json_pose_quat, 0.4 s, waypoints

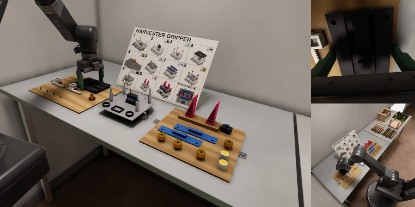R 625 53 13, 0 0 -100, 97 -22 0, 110. Base. Camera -116 -477 399, 85 24 -47, 31 -95 7
{"arm": {"position": [0.625, 0.053, 0.013], "rotation": [0.001, 0.782, 0.624, 0.001], "gripper": 0.110}, "base": [0.000, 0.000, 0.000]}

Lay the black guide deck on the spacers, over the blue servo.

{"arm": {"position": [0.625, 0.053, 0.014], "rotation": [0.002, 0.778, 0.628, -0.002], "gripper": 0.070}, "base": [0.000, 0.000, -0.001]}
